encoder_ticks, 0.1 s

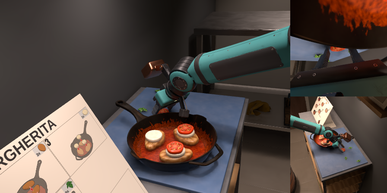R joints -2 13 101 -18 30 27, 894 -4 31, 60 -13 -79, 21 98 0, 57. Camera 294 636 518, 66 -61 -44, -71 -70 -8
2024,2193,3197,1844,2391,2356,57

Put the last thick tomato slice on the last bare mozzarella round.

2024,2195,3198,1842,2388,2358,57
